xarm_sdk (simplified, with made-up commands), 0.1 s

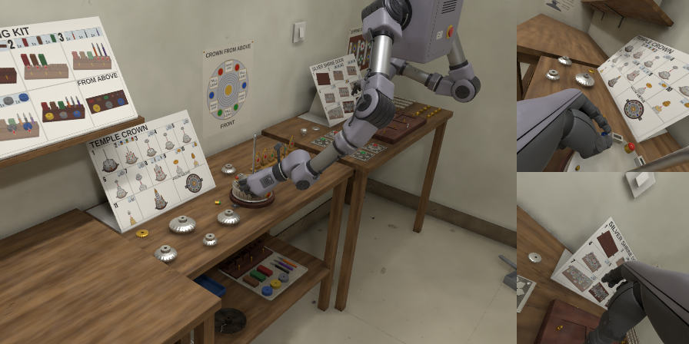R 308 -283 188, 12 -38 -92, 92 -30 25, 96, tips 15 -12 123, 26 105 124, 5 106 125, -16 106 122, -40 102 103. L 294 559 83, 81 -21 -55, -13 -97 19, 0, tips 15 -36 124, 21 -53 126, 5 -44 74, -11 -40 66, -27 -38 59. Base. Camera -662 1714 888, 55 -71 -45, -77 -63 5
right.set_servo_cartesian([308.0, -283.1, 187.7, 165.0, 18.0, 67.2])
right.set_gripper_position(850)
right.move_thumb(15.0, -12.1, 123.1)
right.move_index(25.9, 105.4, 124.4)
right.move_middle(5.0, 106.3, 125.3)
right.move_ring(-16.1, 106.2, 121.7)
right.move_little(-39.7, 102.0, 103.2)
left.set_servo_cartesian([293.7, 558.8, 83.1, 160.9, -54.8, 8.3])
left.set_gripper_position(0)
left.move_thumb(14.8, -35.8, 124.2)
left.move_index(20.9, -53.3, 125.9)
left.move_middle(5.0, -43.8, 73.8)
left.move_ring(-11.3, -39.8, 66.0)
left.move_little(-27.1, -37.8, 59.0)
base.move(0.0, 0.0, 0.0)

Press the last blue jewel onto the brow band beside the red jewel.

right.set_servo_cartesian([308.1, -283.2, 187.8, 165.0, 18.0, 67.2])
right.move_thumb(15.0, -12.0, 123.1)
left.set_servo_cartesian([293.7, 558.7, 78.1, 160.9, -54.8, 8.3])
left.move_thumb(14.8, -39.0, 124.2)
left.move_index(20.1, -49.4, 125.5)
left.move_middle(5.0, -44.0, 73.9)
left.move_ring(-11.3, -39.8, 66.1)
left.move_little(-27.4, -37.8, 58.8)
base.move(-0.1, 0.0, 0.0)
